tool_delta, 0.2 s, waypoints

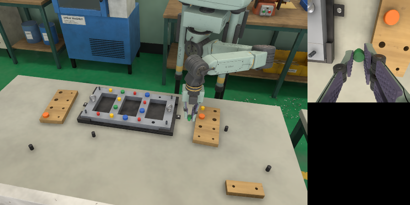R 160 714 743, 0 100 0, 100 0 -8, 18. Base. Camera 806, 0 66 76, 100 -1 0

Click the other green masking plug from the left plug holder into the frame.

R497403490501500500482 B500500500
